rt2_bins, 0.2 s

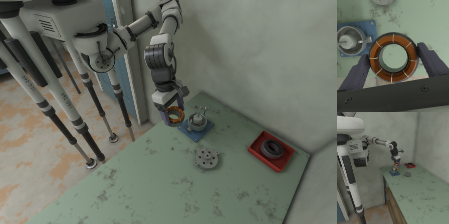R 607 -51 191, 28 -2 -96, -19 -98 -4, 79. Base. Camera 751 -406 624, -29 61 -74, 90 44 1

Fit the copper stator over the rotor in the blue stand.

0 147 166 136 126 117 173 96 128 128 128
